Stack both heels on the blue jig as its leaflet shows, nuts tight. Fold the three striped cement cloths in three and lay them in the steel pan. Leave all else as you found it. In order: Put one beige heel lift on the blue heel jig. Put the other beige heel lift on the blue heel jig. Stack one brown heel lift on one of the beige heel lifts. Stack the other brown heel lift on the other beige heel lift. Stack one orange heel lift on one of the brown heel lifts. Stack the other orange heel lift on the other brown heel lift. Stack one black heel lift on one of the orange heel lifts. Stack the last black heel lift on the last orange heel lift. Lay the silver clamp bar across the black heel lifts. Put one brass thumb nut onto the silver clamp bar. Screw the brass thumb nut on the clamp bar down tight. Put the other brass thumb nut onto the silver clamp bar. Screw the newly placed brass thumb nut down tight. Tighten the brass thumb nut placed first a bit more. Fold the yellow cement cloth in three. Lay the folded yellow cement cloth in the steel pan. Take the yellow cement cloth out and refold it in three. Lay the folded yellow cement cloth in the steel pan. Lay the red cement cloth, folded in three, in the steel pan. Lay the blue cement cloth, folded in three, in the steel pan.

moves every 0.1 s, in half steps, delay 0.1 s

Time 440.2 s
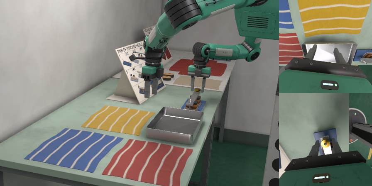C515 R588636773500600501595500469043e663587827 L522617675500600500547500589061e539523592

hold
hold
R503498500
R503498500500498500500
R503498500500480500500
R501498501500460500500
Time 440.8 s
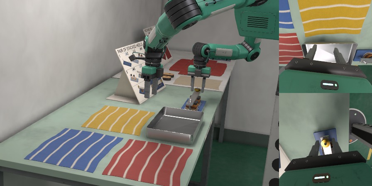C515 R588636773500600501596500472043e662586828 L522618675500600500546500589061e539523592

R500498503500436500500
R501500501499416499500
R501500501499408499500
R501498501500406500500
R501498499500408500500
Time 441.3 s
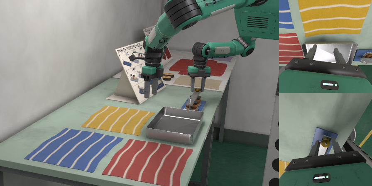C515 R587636773500600501592499540043e654579838 L522618675500600500546500589061e539523592

R501498499499408499500e461466535
R503498500499408499500
R501498501499406499500
R501498501499406499500
R501498501499406499500
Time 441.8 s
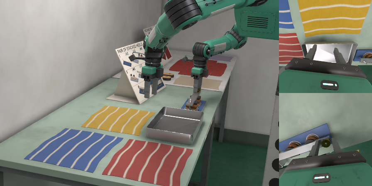C515 R587636773500600501529499596043e645571846 L522618675500600500546500589061e539522592

R501498499500406500500
R501498499500406500500e461466521
R500498500499406499500
R500498500499408499500
R503498500499408499500
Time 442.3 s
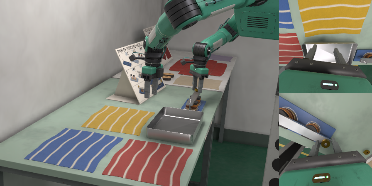C515 R587636773500600501452499587043e637564850 L522618674500600500546500589061e539523592

R503498500500406500500
R503498500500406500500e462464511
R501498499499406499500
R500498500499408499500
R500498500500408500500
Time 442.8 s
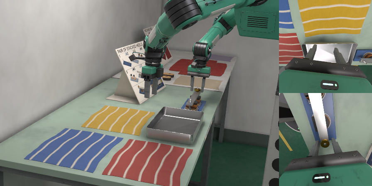C515 R588636773500600501402500519043e628555853 L522617675500600500546500589061e539522592

R501498499500408500500
R501498499499406499500e456462503
R500498500501406499500
R500498500500406500500
R501498499500406500500
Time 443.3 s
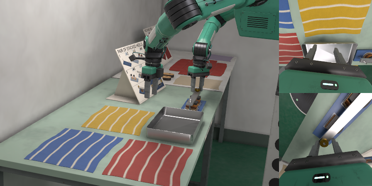C515 R587636773500600501422500437043e617546854 L522618675500600500546500589061e539523592

R503498500500406500500
R503498500501406499500e452456490
R501498499501410499500
R501498499500426500500
R503498500500448500500
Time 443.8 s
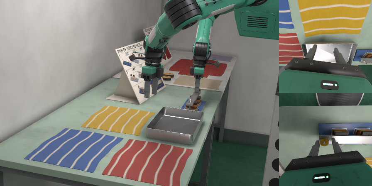C515 R587636773500600501505501400043e605534852 L522618675500600500546500589061e539522592

R501498501500472500500
hold
hold
R503498500500500500500
R503498500500500500497
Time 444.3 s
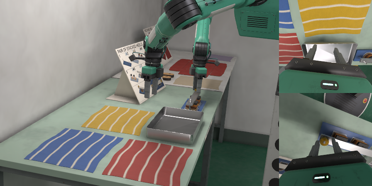C515 R587636773500600500523500403043e603532851 L522618675500600500546500589061e539522592

hold
R503500503500500500497
R506500505500498500500
R507498504
R506498503500498500500
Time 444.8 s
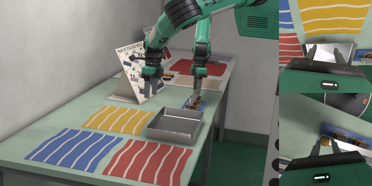C515 R588636773500600500523500403038e603532851 L522618674500600500546500589061e539522592

R506500503
hold
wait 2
R501498501500500500474
hold
hold
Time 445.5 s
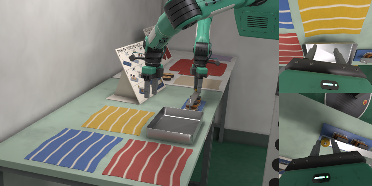C515 R588636774500600500524500403038e604532852 L522618674500600500546500589061e539522592

hold
hold
hold
R503498500500514500500
R503498500500530500500
